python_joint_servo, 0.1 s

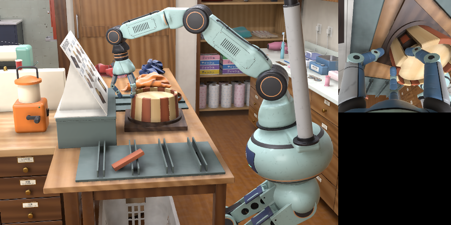R joints 17 35 63 0 80 159, 532 -177 133, -16 0 -99, -99 -6 16, 55, tips 0 -35 147, 31 18 147, -33 15 147. Torso joints 180. Base. Camera 375 1690 633, -1 -95 -30, -100 1 0
arm.servo_j([0.301, 0.617, 1.102, 0.006, 1.394, 2.780])
arm.gripper.move(0.055)
arm.move_thumb(0.000, -0.035, 0.147)
arm.move_index(0.031, 0.018, 0.147)
arm.move_middle(-0.033, 0.015, 0.147)
torso.move(0.180)
base.move(0.000, 0.000, 0.000)

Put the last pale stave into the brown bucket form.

arm.servo_j([0.303, 0.602, 1.087, 0.004, 1.425, 2.772])
arm.gripper.move(0.058)
arm.move_index(0.031, 0.017, 0.146)
arm.move_middle(-0.032, 0.027, 0.147)
